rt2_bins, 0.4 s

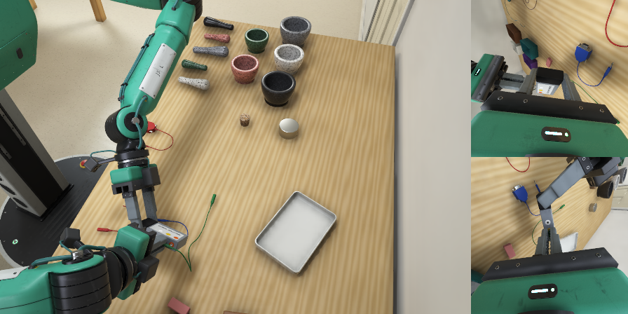R 688 -179 933, 1 69 -72, 1 72 69, 5. L 627 -144 905, 50 -63 -60, -1 68 -73, 50. Camera 943 -374 1579, -26 55 -79, 91 42 0

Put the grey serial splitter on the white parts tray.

0 128 132 124 128 128 127 255 128 128 128 128 128 128 162
